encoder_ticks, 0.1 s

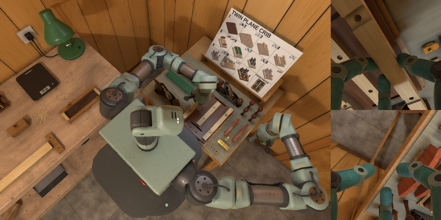R joints 82 54 -92 105 -128 100 111, 473 -300 115, -1 0 -100, 0 100 0, 34, tips 0 -25 147, 22 12 147, -22 13 146. L joints 69 21 -83 108 -149 119 135, 429 48 83, 0 2 -100, 0 100 2, 23, tips 0 25 147, 13 -10 144, -14 -11 144. Torso joints 429. Base. Camera -53 -159 1153, 28 27 -92, 70 -72 0
2976,2666,1003,3247,593,3184,3312,34,0,-25,147,22,12,147,-22,13,146,2833,2286,1106,3275,349,3396,3582,23,0,25,147,13,-10,144,-14,-11,144,429,0,0,2048

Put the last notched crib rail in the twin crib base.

2977,2666,1003,3248,593,3186,3312,34,0,-24,147,22,13,147,-22,13,146,2841,2287,1087,3281,357,3374,3605,8,0,15,143,12,-3,142,-12,-4,142,428,0,0,2048
